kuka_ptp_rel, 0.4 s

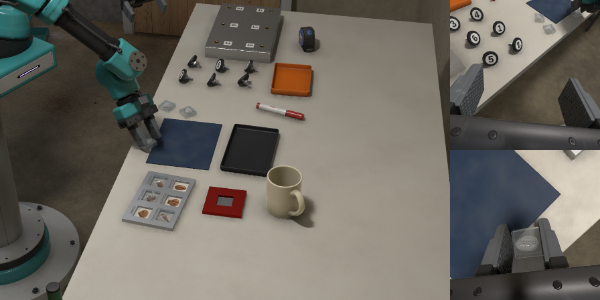R joints -21 59 85 101 -32 95, 701 34 29, 58 -6 -82, -19 -98 -6, 34. L joints 49 16 135 97 51 11, 393 399 147, 84 -37 -41, -42 -91 -4, 94. Camera 1752 -1112 1149, -46 65 -60, 81 59 1

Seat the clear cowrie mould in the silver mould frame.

R: PTP_REL {A1 0.88, A2 -1.67, A3 -0.85, A4 3.15, A5 1.42, A6 -7.31}
R: GRIP(0.0)
